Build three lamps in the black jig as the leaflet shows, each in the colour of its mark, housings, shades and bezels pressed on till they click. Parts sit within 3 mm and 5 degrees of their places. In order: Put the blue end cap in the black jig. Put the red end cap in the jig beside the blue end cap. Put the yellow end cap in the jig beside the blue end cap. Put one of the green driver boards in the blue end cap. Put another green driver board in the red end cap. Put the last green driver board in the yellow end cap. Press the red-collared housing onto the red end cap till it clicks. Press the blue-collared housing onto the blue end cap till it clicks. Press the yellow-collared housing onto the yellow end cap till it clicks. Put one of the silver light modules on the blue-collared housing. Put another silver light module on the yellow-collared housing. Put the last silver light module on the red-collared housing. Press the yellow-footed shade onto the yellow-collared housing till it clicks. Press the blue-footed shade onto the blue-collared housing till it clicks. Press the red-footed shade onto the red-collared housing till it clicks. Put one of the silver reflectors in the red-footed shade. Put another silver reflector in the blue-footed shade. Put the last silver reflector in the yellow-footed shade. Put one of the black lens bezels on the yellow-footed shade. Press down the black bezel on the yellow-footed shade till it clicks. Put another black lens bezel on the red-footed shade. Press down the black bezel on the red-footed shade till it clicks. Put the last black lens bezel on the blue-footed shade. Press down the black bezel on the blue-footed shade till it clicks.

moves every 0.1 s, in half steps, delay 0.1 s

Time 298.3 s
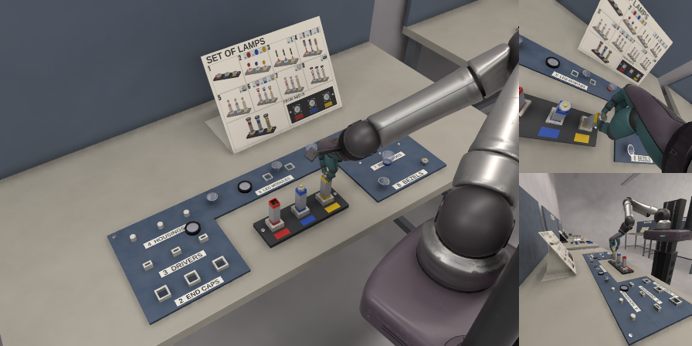C544 R538717466500600502469498595006t515532624i515561626m506545563r490542556l478542551e624619443

Rt500499500i500501500
Rt500497500i500503500
Rt500496500i499505500
Rt500493500i499508500m500499504r500498503l500500502
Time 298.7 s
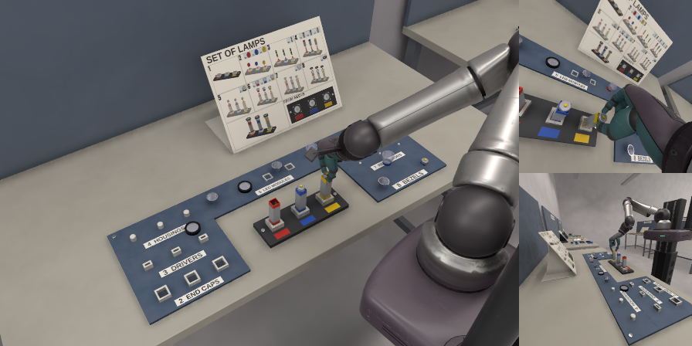C544 R538717466500600502469498595010t515529624i515563626m506545563r490542556l478542551e624619443

Rt500495500i500506500r500498506l501498505
Rm500498505r500499505l500499503
Rm500500506r500500503l501498505
Rr500500502
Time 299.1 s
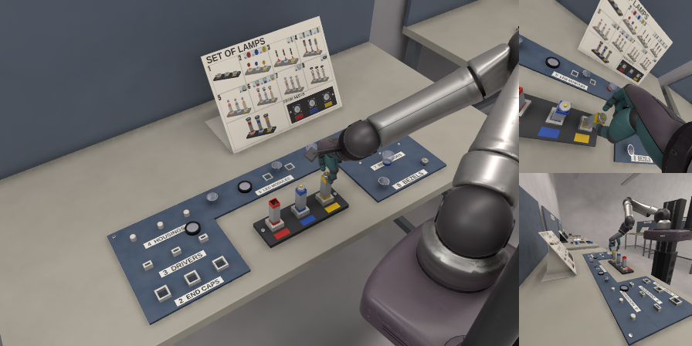C544 R538717466500600502469498595017t515524624i515570626m506543568r490541561l478540555e624619443

Rm500501504r500500502
R500490498r500500502l500500502
R500480498m500500502r500500502
R500458498m500500502r500500502
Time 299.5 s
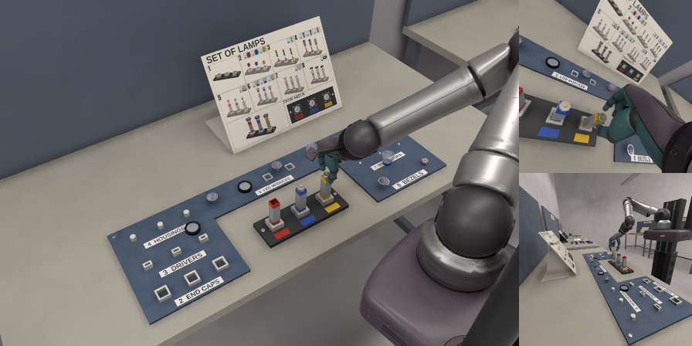C544 R538716466500600502469498595018t515524624i515570626m506544572r490541563l478539559e624619443

R506438501r500500502
R531432511e539446440
R564440527500498500500
R597462541500494500500
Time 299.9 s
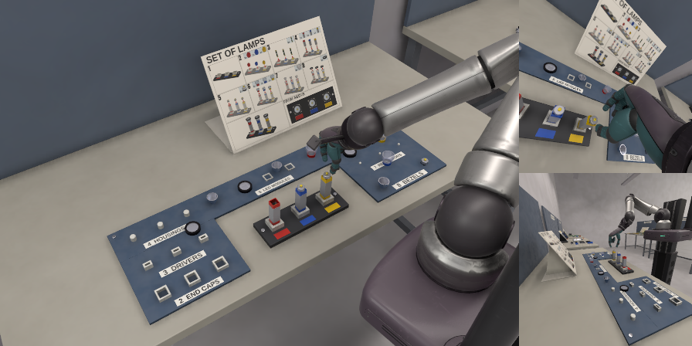C544 R539709467500600502469498595018t515524624i515570626m506543574r490541565l478539559e626612438

R617484550500492500500
R627502554500490500500
R628514556500488500500
R628522556500488500500
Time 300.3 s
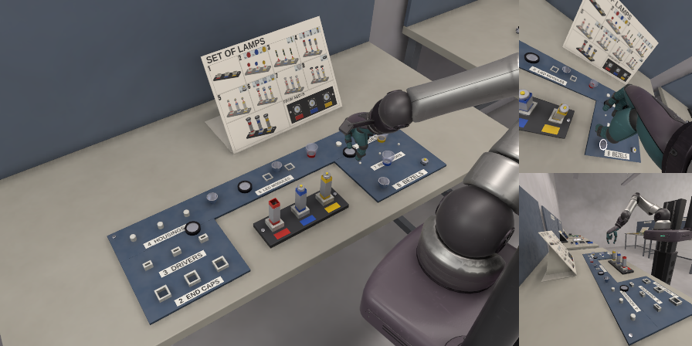C544 R558705475500600502465498594018t515524624i515570626m506543574r490541566l478539559e639607424

R628528556500486500500e540496442
R626532556498486500500e525494458
R627536554498486500500e513494472
R624542556500486500500e519512483
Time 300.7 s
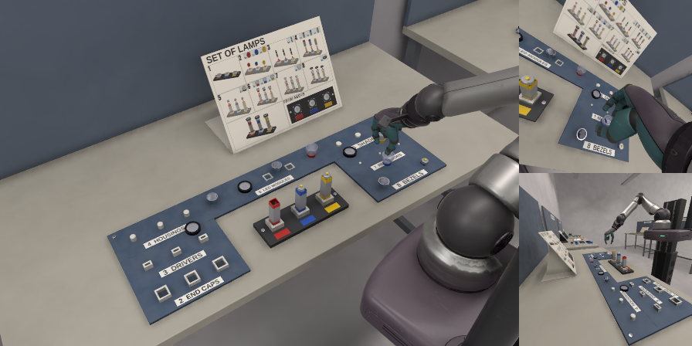C544 R578710484500600501458499591018t515524624i515570626m506543574r490541566l478540559e646606414

R624546556502488500500e550556482
R620552555502488500500e579604477
R617560552500488500500e590638473
R608572547500488500500e577646479
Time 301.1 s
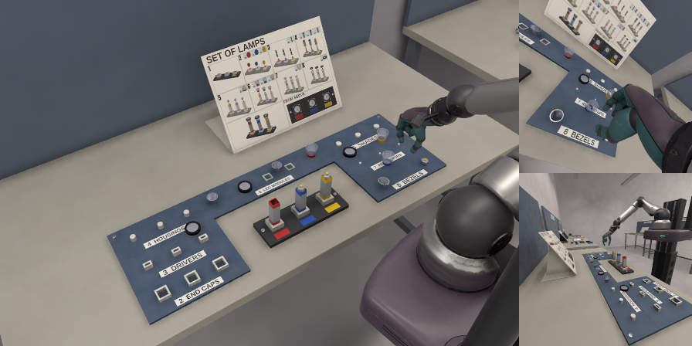C544 R597717493499600500452499588018t515524624i515570626m506543574r490541566l478539559e652613411

R595580541500490498500e560638482
R568580528e538610492
R544572518500496498500e520580501
R521548508
